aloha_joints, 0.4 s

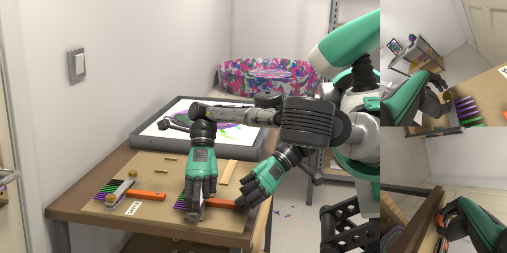R joints 97 -9 -93 106 25 -74 17, 382 269 32, 76 0 -65, 0 100 0, 15, tips 15 30 125, 23 64 127, 6 56 124, -10 42 58, -21 41 53. L joints 143 54 -130 108 87 -107 143, 487 345 56, 0 0 -100, 17 -99 0, 33, tips 15 -23 124, 24 -71 126, 6 -71 125, -10 -40 66, -22 -40 59. Torso joints 153. Base. Camera 243 1273 577, 25 -91 -32, -96 -26 0
[2.498, 0.946, -2.266, 1.894, 1.514, -1.875, 2.499, 0.34, 0.015, -0.023, 0.124, 0.024, -0.071, 0.126, 0.006, -0.071, 0.125, -0.010, -0.040, 0.066, -0.022, -0.040, 0.059, 1.687, -0.164, -1.620, 1.855, 0.439, -1.292, 0.291, 0.16, 0.015, 0.030, 0.125, 0.023, 0.064, 0.127, 0.006, 0.056, 0.124, -0.010, 0.042, 0.058, -0.021, 0.041, 0.053, 0.153, 0.000, 0.000, 0.000]

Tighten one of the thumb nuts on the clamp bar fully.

[2.477, 0.948, -2.271, 1.896, 1.500, -1.858, 2.508, 0.34, 0.015, -0.023, 0.124, 0.024, -0.071, 0.126, 0.006, -0.070, 0.126, -0.010, -0.040, 0.066, -0.022, -0.040, 0.059, 1.687, -0.166, -1.621, 1.851, 0.441, -1.290, 0.290, 0.00, 0.018, 0.044, 0.121, 0.023, 0.054, 0.123, 0.006, 0.055, 0.124, -0.010, 0.043, 0.056, -0.021, 0.041, 0.052, 0.153, 0.000, 0.000, 0.000]
